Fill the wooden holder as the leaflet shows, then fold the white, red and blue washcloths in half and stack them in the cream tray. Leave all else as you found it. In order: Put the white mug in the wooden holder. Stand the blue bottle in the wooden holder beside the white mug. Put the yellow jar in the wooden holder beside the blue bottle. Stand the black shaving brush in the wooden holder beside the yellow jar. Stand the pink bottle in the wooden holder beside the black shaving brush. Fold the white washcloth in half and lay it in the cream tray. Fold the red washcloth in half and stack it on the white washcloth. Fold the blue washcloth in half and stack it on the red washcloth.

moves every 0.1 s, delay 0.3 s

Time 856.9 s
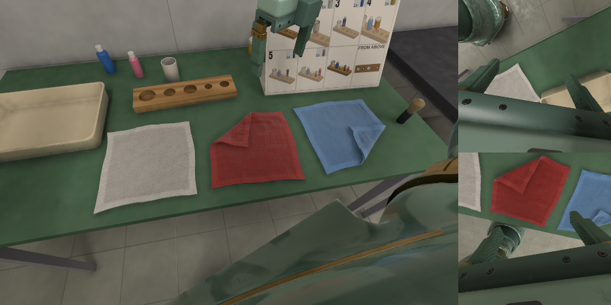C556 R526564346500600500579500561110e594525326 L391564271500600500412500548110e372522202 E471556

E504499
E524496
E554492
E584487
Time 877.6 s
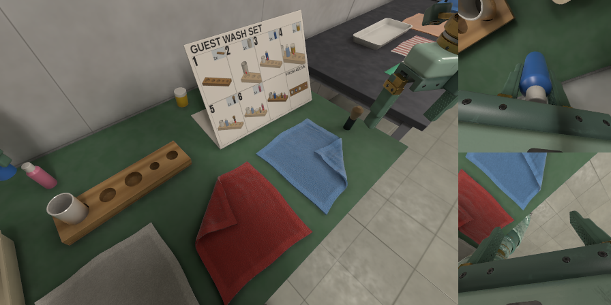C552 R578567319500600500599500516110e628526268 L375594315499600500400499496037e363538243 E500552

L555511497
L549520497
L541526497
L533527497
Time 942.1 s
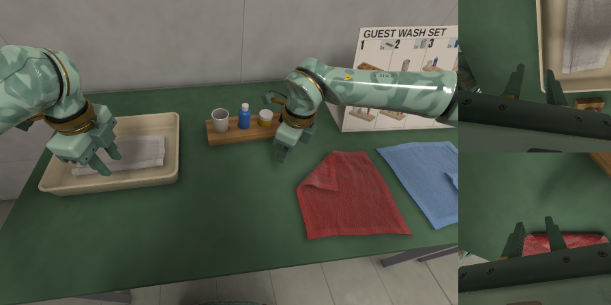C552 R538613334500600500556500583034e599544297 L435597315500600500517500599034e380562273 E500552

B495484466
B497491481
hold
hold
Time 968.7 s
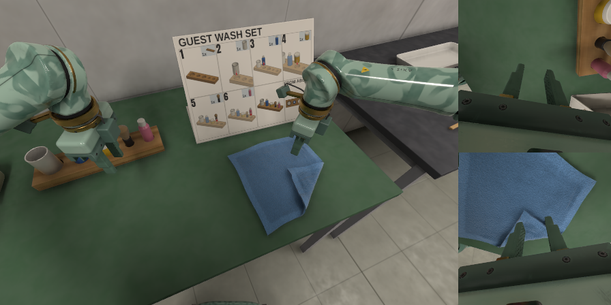C552 R548612340500600500553500585034e603543295 L436597317500600500500500600034e381562275 E500552

R488521498
R485527498
R485529497
R490525497
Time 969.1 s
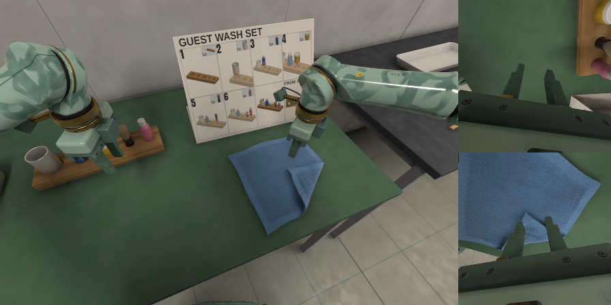C552 R547616340500600500553500585034e602544296 L436597317500600500500500600034e381562275 E500552

R495521498
R498518499
R499515500
R500512500
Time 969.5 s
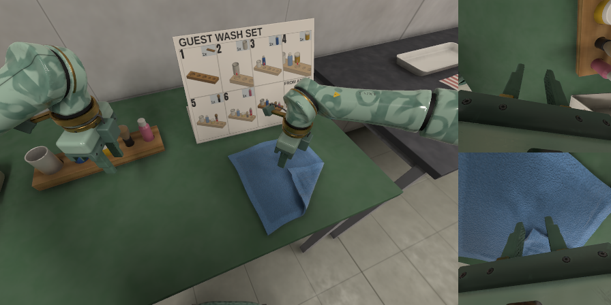C552 R541627339500600500553500585034e597551298 L436597317500600500500500600034e381562275 E500552

R501508499
R501504499
hold
hold
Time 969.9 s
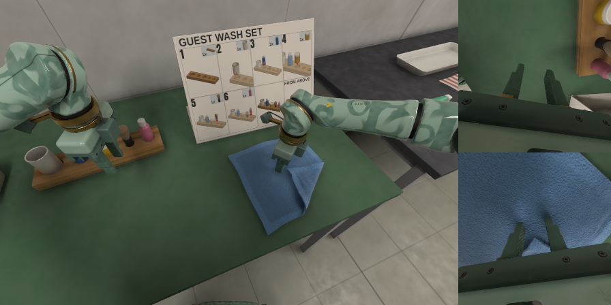C552 R541633339500600500553500585034e596555298 L436597317500600500500500600034e381562275 E500552

R501501499
R503499498
R509498495
R516497491
R522497487
R524498486
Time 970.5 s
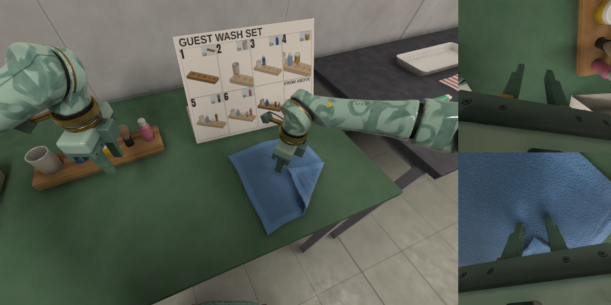C552 R541632339500600500552500585034e596555297 L436597317500600500500500600034e382562275 E500552

R525499485
R525500485
R525500485
R525499486
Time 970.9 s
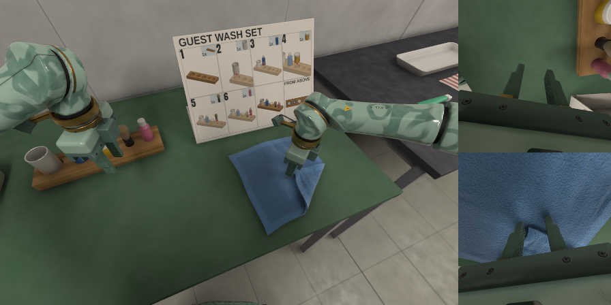C552 R549631335500600500553500585034e604553293 L436597317500600500500500600034e381562275 E500552

R525499486
R525500486
R525500485
R525500485
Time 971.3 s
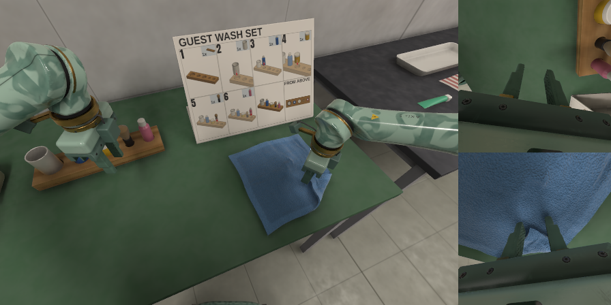C552 R560631329500600500553500585034e613552286 L436597317500600500500500600034e381562275 E500552

R524500485
R523500486
R517499490
R510499494
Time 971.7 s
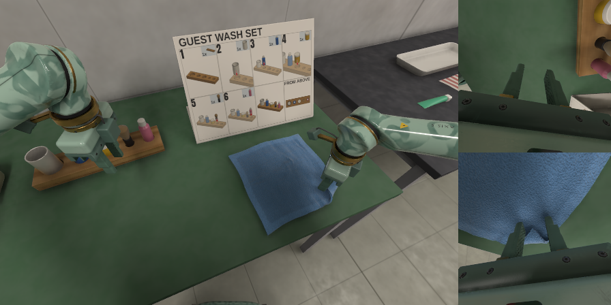C552 R570631323500600500553500585034e621550278 L436597317500600500500500600034e381562275 E500552

R504500498
hold
hold
hold
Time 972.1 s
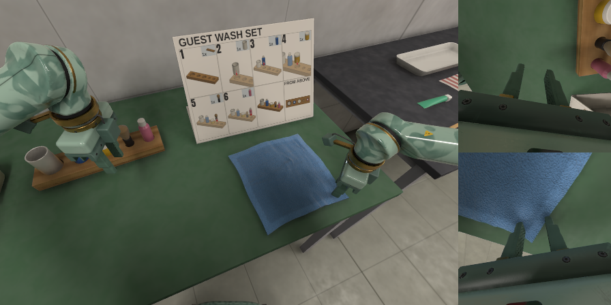C552 R577631319500600500552500585034e626549272 L436597317500600500500500600034e381562275 E500552

R500494500 L506501500500499500526
R500488500 L514502500500498500500
R498481503500496500500 L527504501500496500500
R496476507500491500526 L539507501500495500500
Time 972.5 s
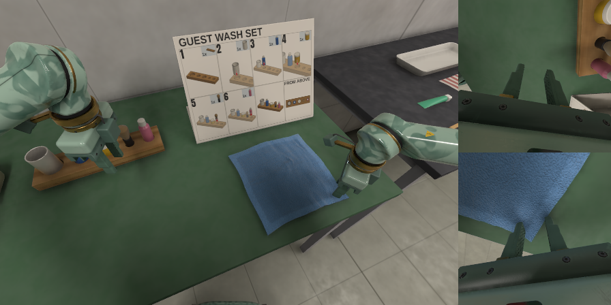C552 R577631318500600500553500585034e626549272 L436597317500600500500500600034e381562275 E500552

R492475514500483500500 L549509502500493500500
R489478520500476500500 L555510503500493500500e539509530
R486483525500470500500 L557510503500492500500e544510528
R484486528500466500500 L558510503500492500500e546509525
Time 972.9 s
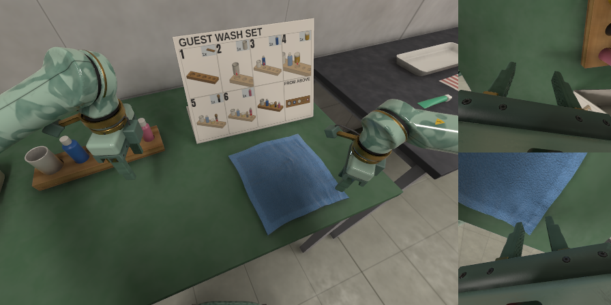C552 R576623321500600500545500589052e626546272 L449599318500600500494500600060e387563281 E500552

R483487529500465500500 L558510503501492499500e548507522
R484489527500466500500 L558510502501492499500e549508519
R487490523500471500500 L558510502501492499500e551507515
R490492518500477500500 L558510503500492499500e553507511
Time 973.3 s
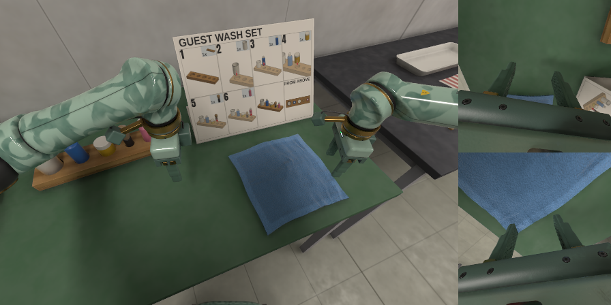C552 R570617331500600500502500600060e620542280 L473604319499600499483500599060e405566293 E500552

R494494511501486500500 L558510503500492499500e554506507
R496498505501493500500 L557510502501492499500e554506503
R499499502 L551509502501493499500e549504499
L543507502501494499500e542503497
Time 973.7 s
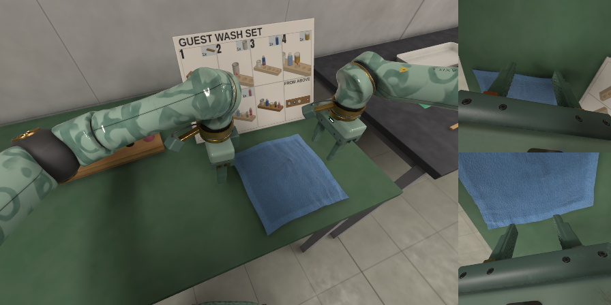C552 R565613340500600499464501593060e612539288 L497608321500600499471501596060e427569300 E500552

R500499499500500500500 L530505502501496499500e530502496
L518503501e518502497
L508501500500499499500
hold
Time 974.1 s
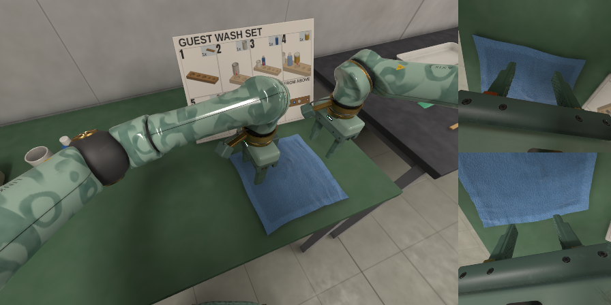C552 R565613341500600500461500592060e611539289 L516612322499600500463500593060e447570300 E500552

hold
hold
R500505499500501500500 L499505500
R501513499 L499513501500501500500
R503524499500502500500 L499523502500503500500
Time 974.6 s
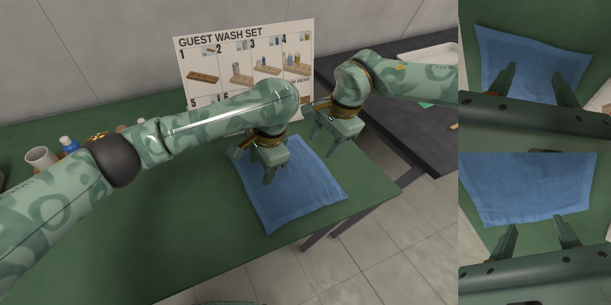C552 R565613341500600500461500592060e611539289 L520613322500600500461500592060e452570300 E500552

R503531498500503500500 L500530503500504500500
R503531498500503500500 L500531503500503500500
R502526499500503500500 L499527502501502500500
R501521499 L499521501
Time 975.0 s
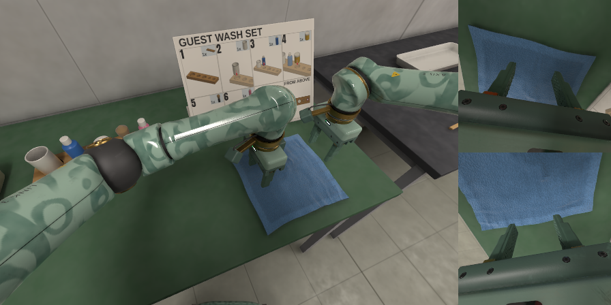C552 R565618341500600500463500593060e611542289 L519618323500600500463500593060e452574298 E500552

R500517499 L500517500
R500513499 L500513499
R500509500 L500509499
R500505500
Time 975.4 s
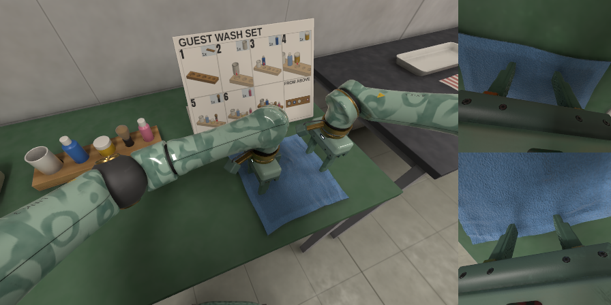C552 R566629341500600499466501594060e610548290 L519629324500600500466500594060e453580294 E500552

L500504499
hold
hold
R500503500500500500494 L500503499499500500494
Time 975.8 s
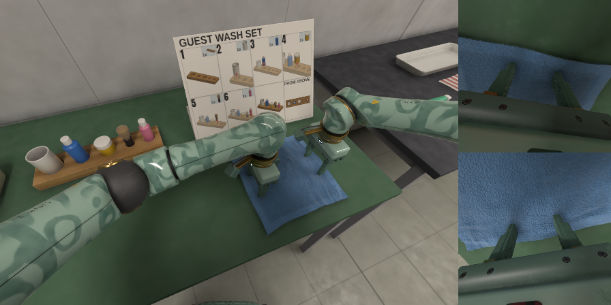C552 R566633341500600500466500594060e609550291 L519633324500600501466499594060e454581294 E500552

R500503500500500500490 L500503499499500500490
R500503499500500500490 L499503500500500500490
R500503499500500500490 L499503500500500500490
R500503499499500500490 L499503500500500500490
R500503499499500500490 L499503500500500500490
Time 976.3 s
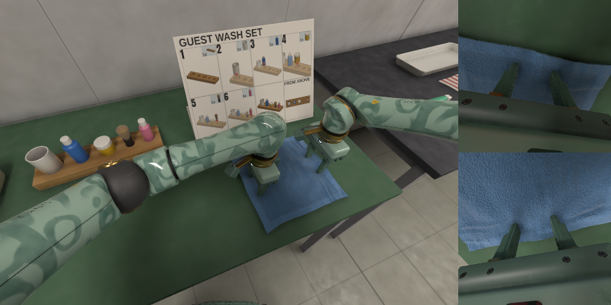C552 R566633341500600500466500594050e609550290 L519633324500600500466500594051e454581294 E500552

R500503499500500500490 L499503500500500501490
R501503499500500500490 L499503500500499501490
R501503499499500500490 L499503500500499500490
R501503499499500500490 L499503500499500500490
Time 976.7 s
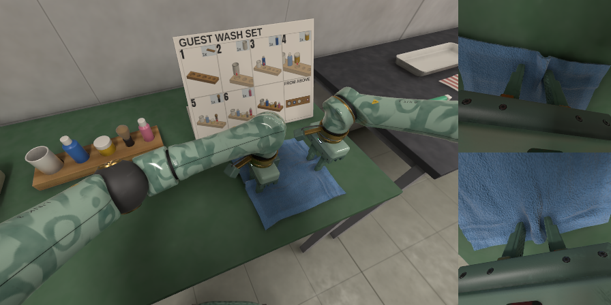C552 R566633341500600500466500594032e609550290 L519633324501600500466500594033e454581294 E500552

R500503499500500500491 L499503500499500500491
R500503499500500500493 L499503500500500501493
R500503499500500500495 L499503500500500500495
R500503499499500500495
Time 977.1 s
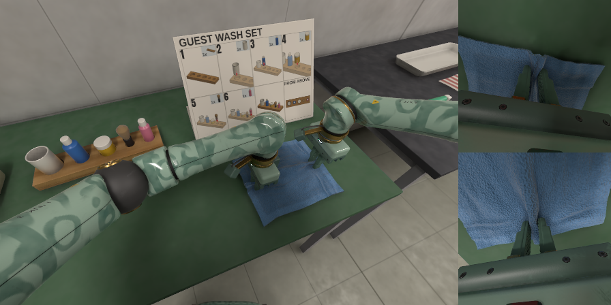C552 R566633341500600500466500594014e609550290 L519633324501600500466500594014e454581294 E500552

hold
hold
R501497501 L499497500
R501489501 L499489500
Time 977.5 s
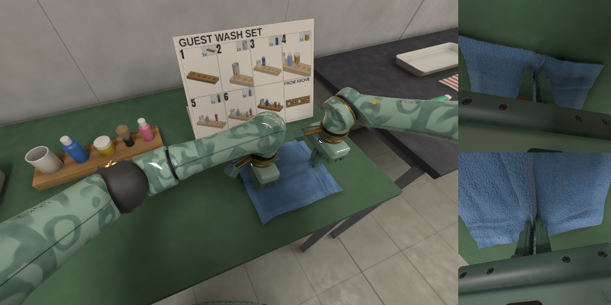C552 R566632341500600500466500594005e609550290 L519633324501600500466500594007e454581294 E500552

R500475500 L499474500
R500460499 L499460499e499483511
R500449499 L499450499
R500445500 L499446500500500501500
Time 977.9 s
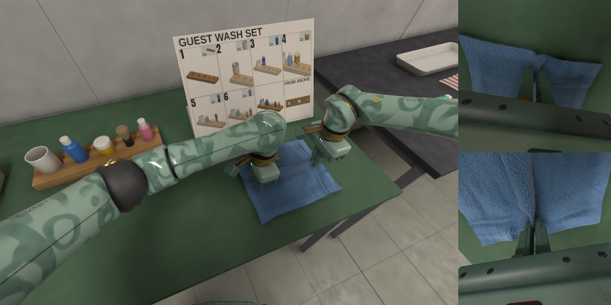C552 R566631341500600500466500594005e610548290 L519631323501600500466500594006e453580294 E500552

R496445501501502500500 L495446503501501501500
R490448500502504499500 L489451506502503500500
R481454500504507498500 L478460512504507499500
R472461501506510498500 L468468519506511499500e472488506
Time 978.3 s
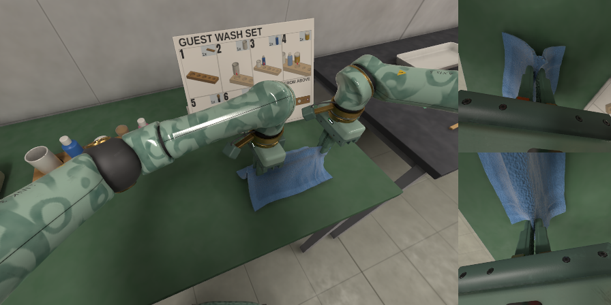C552 R566612341500600500466500594005e613539288 L519612324501600501466500594006e452570300 E500552

R465468502508513498500 L460474525507513499500e466497502
R460472502509515499500 L456478529508515499500e464501499
R457474502510516499500 L454478530510516499500e463503497
R456474502510516499500 L454478530511516499500
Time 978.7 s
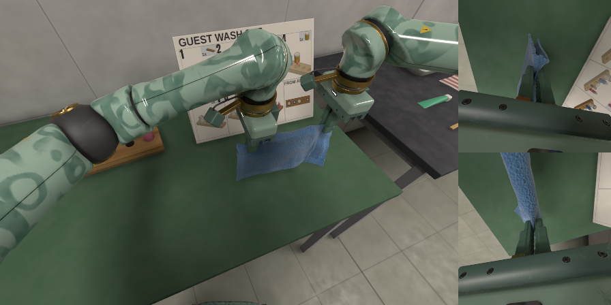C552 R559593341502600506475495597005e611529289 L511594329502600506475494597006e444560304 E500552

R455475502511516500500 L455477530511515500500e466497495
R454476502511516501500 L456475531511515501500
R454477502511515501500 L457473530511516501500
R454479502511515501500 L458474529511516502500
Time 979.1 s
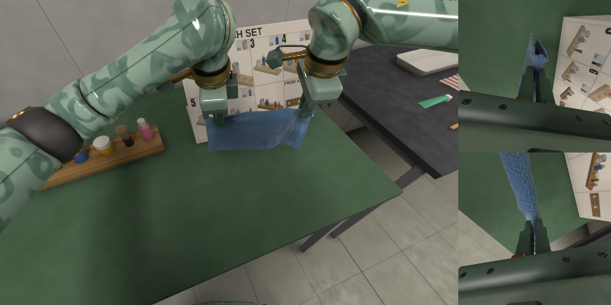C552 R542581342507598518496482598005e600523295 L492584341507598519496482598006e429561303 E500552

R457481502511514502500 L462475527511514502500
R463484502509512502500 L468478523510512502500
R474488501507508501500 L478484516507509501500
R484492501505505501500 L486490510505505501500e498504498
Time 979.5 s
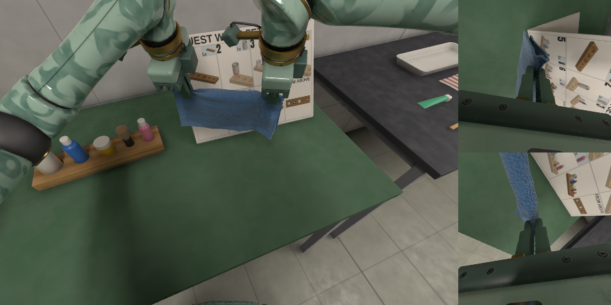C552 R523572343511594532518467593005e584518301 L474574353512594531518467593006e418560301 E500552

R493496500 L493495504503502501500e501504499
hold
hold
R500500499
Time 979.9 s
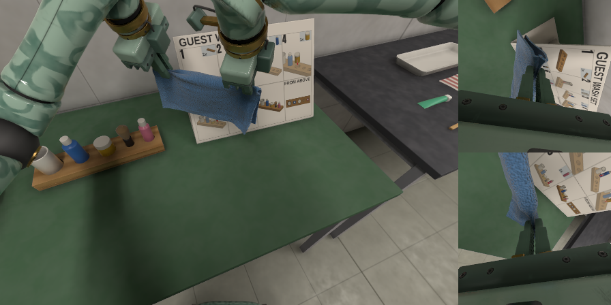C552 R511567344514591539530458586005e573514303 L464567361515591539530459586006e415561299 E500552

L500499500501501500500
R500500499500501500500
hold
hold
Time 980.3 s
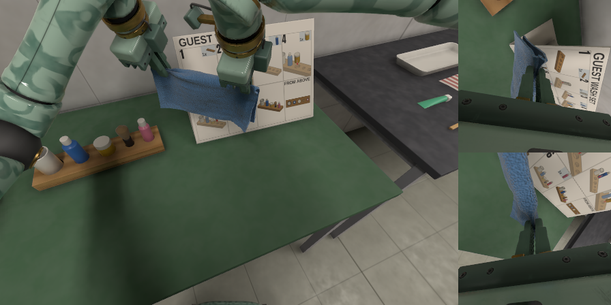C552 R510567344514591540531458585005e572514303 L463567361514591539530458586006e415561299 E500552

B501504505
R500499500 B502512515
B503522528
B504531540
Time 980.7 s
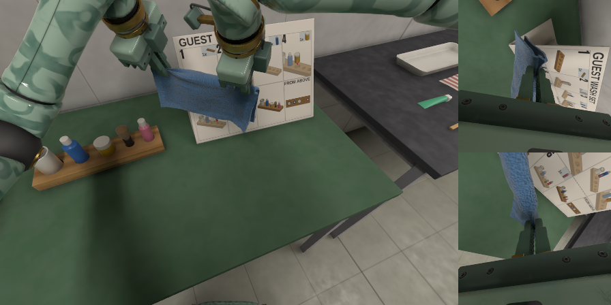C552 R510567344514591540531458585005e572514303 L463567361515591540531458585006e415561299 E500552

L497500499 B505540551
B505547560
B505553568
B505558575
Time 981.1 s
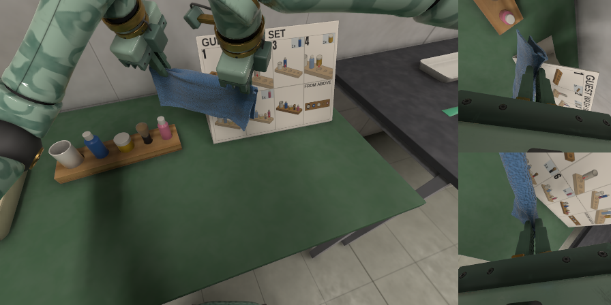C552 R510567344514591540531458585005e571514303 L463567361514591540531458585006e414561299 E500552

B506561579
B506563581
B505563581
B505562579
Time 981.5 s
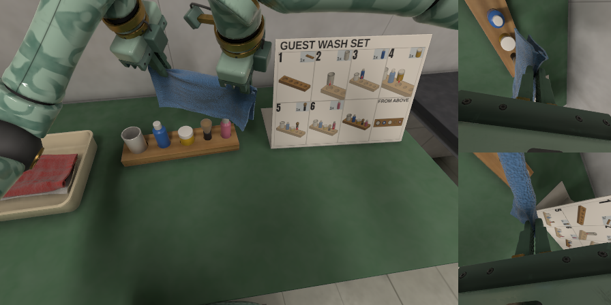C552 R510567344514591540532458585005e571514303 L463567361514591540532458585006e414561299 E500552

L500498498500499500500 B505559575
B506554570
R502500499500499500500 B505548562
B505541553
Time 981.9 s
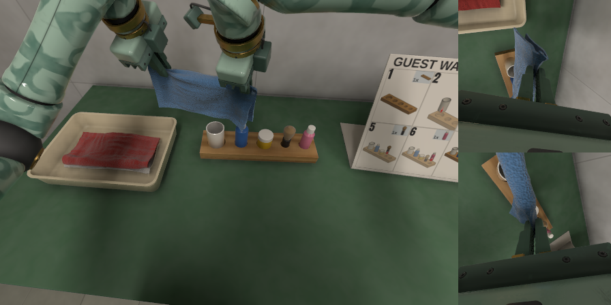C552 R510567344515591539532458585005e572514303 L463567361515591540532458585006e415562299 E500552

R502499498 B504534543
B503525532
B502515519
hold
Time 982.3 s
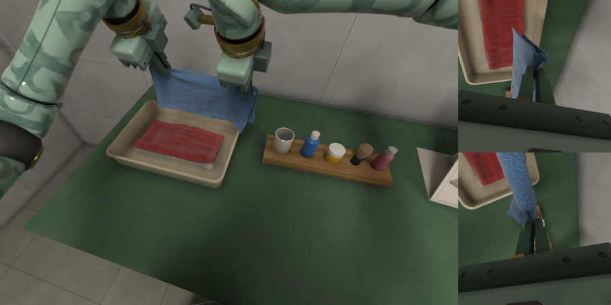C552 R511567344515591539531458585005e572514303 L463567361515591540531458585006e415561299 E500552

hold
hold
hold
hold
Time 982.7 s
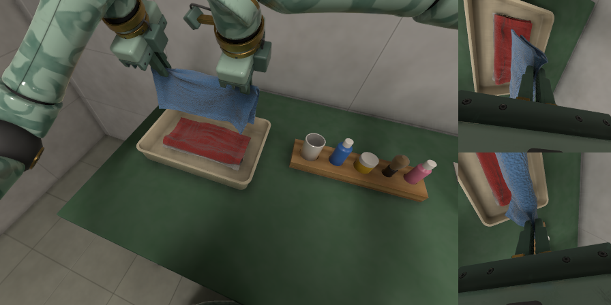C552 R510567344515591540531458585005e572514303 L463567361515591540531458585006e415561299 E500552

hold
hold
hold
hold
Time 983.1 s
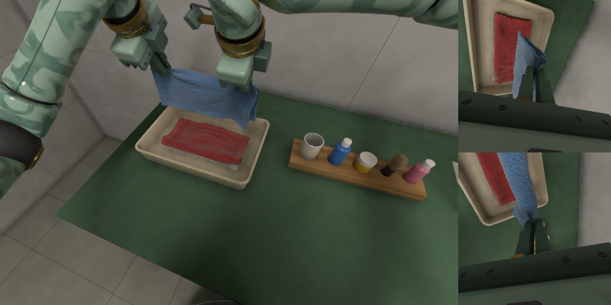C552 R510567344514591540531458585005e572514303 L463567361514591540531458585006e415561299 E500552

hold
hold
hold
hold
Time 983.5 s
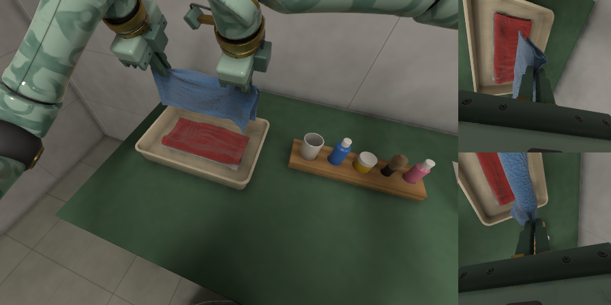C552 R510567344514591540531458585005e572514303 L463567361514591540531458585006e415561299 E500552

hold
hold
hold
hold
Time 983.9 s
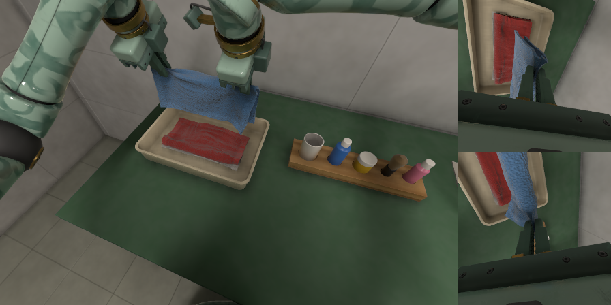C552 R510567344514591540531458585005e572514303 L463567361514591540531458585006e415561299 E500552

hold
hold
hold
hold
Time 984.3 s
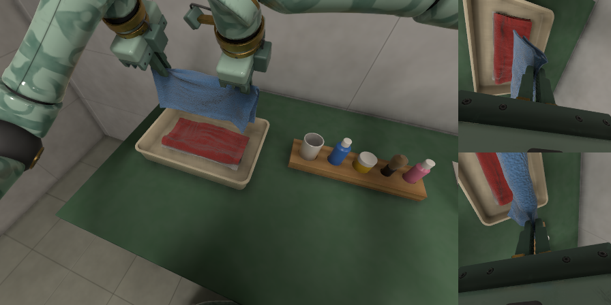C552 R510567344514591540531458585005e572514303 L463567361514591540531458585006e415561299 E500552

hold
hold
hold
hold
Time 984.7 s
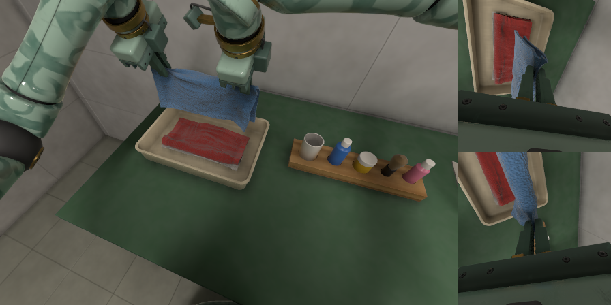C552 R510567344514591540531458585005e572514303 L463567361514591540531458585006e415561299 E500552

hold
hold
hold
hold
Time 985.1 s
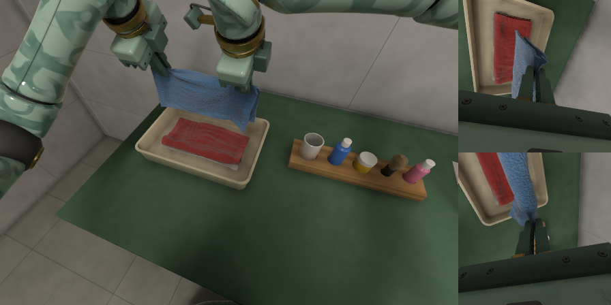C552 R510567344514591540531458585005e572514303 L463567361514591540531458585006e415561299 E500552

hold
R500502503 L500502504
R500506509 L501506509
R501512518 L501512518
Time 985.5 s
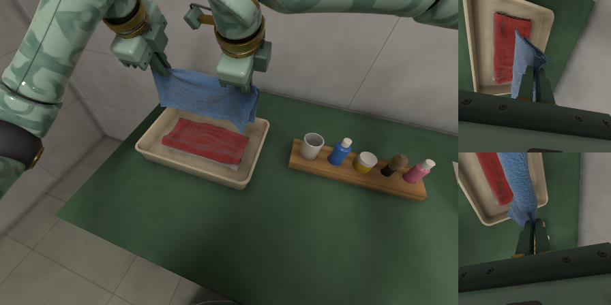C552 R510567344514591540531458585005e572514303 L463567361514591540531458585006e415561299 E500552

R501518525 L501517526
R501523532 L501522533
R501525535 L501526535501500500500
R501528531501501500500 L501529532
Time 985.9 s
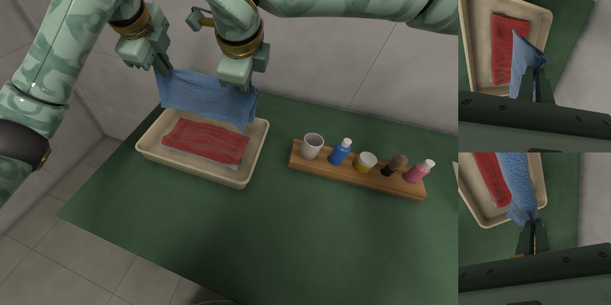C552 R510569348514591539531458585005e571516304 L463569365514591540531458585006e418563300 E500552

R501531525 L501531526501500500500
R500534516 L501533517
R500536509 L501535509
R499535501 L499534501
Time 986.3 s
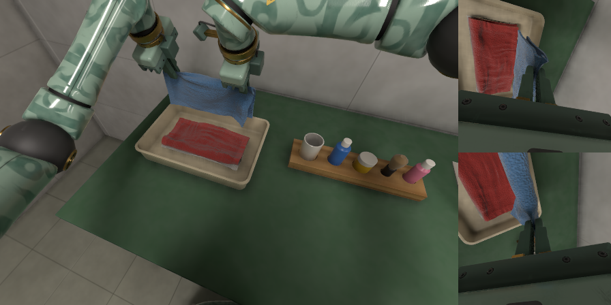C552 R511580362515591539532458585005e566524306 L464580379515591539532458585006e426565301 E500552

R498531494 L498531495
R495524486499499500500 L495525487500500500500
R493520480 L493520481
R492518477499500501500 L491518477499500500500
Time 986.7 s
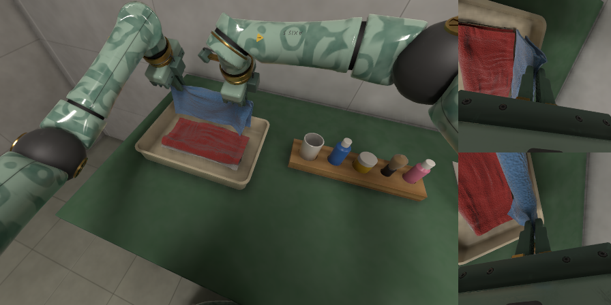C552 R511595366515591540532458585005e563534307 L464595383515591539532458585006e428569300 E500552

R492517476499500501500 L492518476
R492518477 L492519477498499500500
R492520478498500500500 L492520478
R492521479e497516499 L492521479498500500500
